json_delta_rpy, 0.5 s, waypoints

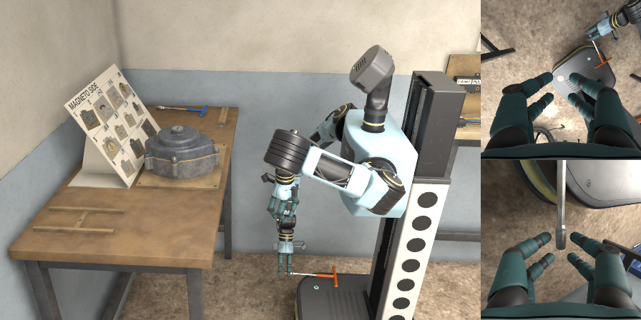R 266 -197 253, 2 50 -87, 2 87 50, 26, tips 19 -21 131, 19 21 132, -19 18 131, -19 -18 131. L 300 0 691, -1 -1 -100, -62 -79 1, 22, tips 18 20 131, 19 -19 131, -19 -19 131, -19 19 131. Base. Camera 375 1163 1520, 5 -88 -47, -100 -6 0

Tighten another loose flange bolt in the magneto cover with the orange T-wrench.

{"right": {"position": {"x": -8.2, "y": 3.5, "z": 0.0}, "rotation": {"roll": -15.4, "pitch": 0.4, "yaw": -0.1}, "thumb": {"thumb_x": 0.0, "thumb_y": 0.4, "thumb_z": -0.1}, "index": {"index_x": 0.0, "index_y": -0.5, "index_z": -0.1}, "middle": {"middle_x": 0.0, "middle_y": 1.7, "middle_z": 0.6}, "ring": {"ring_x": 0.0, "ring_y": -1.6, "ring_z": 0.5}}, "left": {"position": {"x": 0.1, "y": -0.5, "z": -0.6}, "middle": {"middle_x": 0.0, "middle_y": -0.4, "middle_z": 0.1}, "ring": {"ring_x": 0.0, "ring_y": -0.7, "ring_z": 0.1}}, "base": {"forward": 0.5, "left": 0.0, "turn_left": 0.0}}
